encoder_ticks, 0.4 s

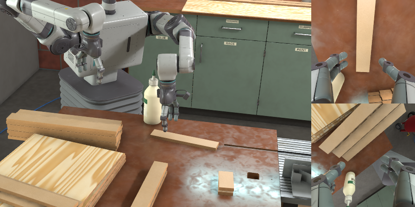R joints -10 136 25 91 -42 95 11, 499 -316 249, -16 4 -99, -98 -14 16, 84, tips 0 -52 145, 12 50 146, -12 50 147. L joints 117 -12 -124 32 -55 84 -17, 687 -85 68, 6 5 -100, 58 -81 0, 74, tips 0 46 146, 12 -45 147, -12 -45 147. Torso joints 191. Camera 2029 -1092 961, -74 52 -44, 56 83 3
1939,3601,2336,3084,1566,3125,2172,84,0,-52,145,12,50,146,-12,50,147,3377,1915,641,2409,1422,3001,1855,74,0,46,146,12,-45,147,-12,-45,147,191

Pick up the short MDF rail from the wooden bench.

1940,3600,2336,3085,1566,3125,2172,84,0,-52,145,12,50,146,-12,50,146,3333,1916,629,2407,1404,2962,1855,58,0,37,146,12,-36,147,-12,-36,147,191
